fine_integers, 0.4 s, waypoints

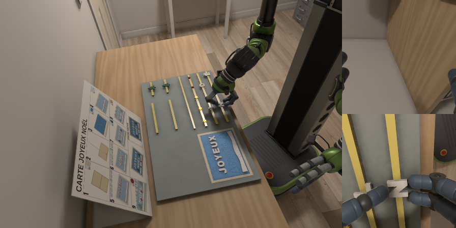R 416 -64 22, 2 -1 -100, -95 31 -2, 22, tips 0 -20 130, 12 19 131, -12 19 131. L 492 370 144, 94 -5 -34, -34 2 -94, 126, tips 0 75 145, 12 -74 147, -12 -74 147. Base. Camera 869 469 776, -25 -61 -76, -88 47 -9
41553,-6397,2186,-18386,25348,-311,2231,0,-2020,12960,1151,1929,13076,-1151,1914,13119,49202,37023,14373,-14329,15061,-10555,12610,0,7509,14541,1151,-7406,14654,-1152,-7406,14654,0,0,0

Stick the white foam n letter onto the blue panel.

41562,-6402,2200,-18383,25353,-315,1287,0,-1589,12862,1151,1622,12982,-1152,1486,13040,49216,37017,14371,-14333,15061,-10556,12610,0,7496,14548,1152,-7410,14652,-1152,-7410,14652,10,9,3
